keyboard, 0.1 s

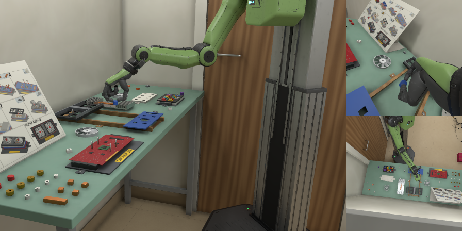R -222 368 1414, 2 99 -13, -99 -1 -15, 6, tips 18 32 107, 18 60 109, 6 44 63, -10 43 56. Base. Camera 454, 1 28 96, 100 -3 0

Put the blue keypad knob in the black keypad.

> x6 B 0 0 -0.5
